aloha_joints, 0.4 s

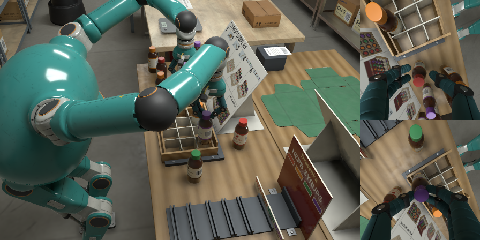R joints 143 66 -98 95 118 -87 -97, 517 -158 182, -2 1 -100, -88 47 3, 18, tips 0 -17 143, 12 19 145, -12 17 145. L joints 134 58 -86 102 -69 87 -134, 486 85 152, 0 -1 -100, -90 43 0, 36, tips 0 27 145, 12 -26 147, -12 -26 147. Torso joints 365. Base. Camera 291 -908 856, 13 73 -67, 99 -17 1
[2.338, 1.021, -1.498, 1.779, -1.203, 1.524, -2.346, 0.29, 0.000, 0.027, 0.145, 0.012, -0.026, 0.147, -0.012, -0.026, 0.147, 2.488, 1.149, -1.712, 1.663, 2.060, -1.522, -1.689, 0.14, 0.000, -0.017, 0.143, 0.012, 0.019, 0.145, -0.012, 0.017, 0.145, 0.365, 0.000, 0.000, 0.000]

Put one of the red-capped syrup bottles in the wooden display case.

[2.275, 1.078, -1.511, 1.778, -1.251, 1.502, -2.420, 0.24, 0.000, 0.023, 0.145, 0.012, -0.021, 0.147, -0.012, -0.022, 0.147, 2.427, 1.144, -1.736, 1.693, 2.031, -1.451, -1.684, 0.03, 0.000, 0.012, 0.128, 0.012, -0.007, 0.134, -0.012, -0.006, 0.135, 0.366, 0.000, 0.000, 0.000]
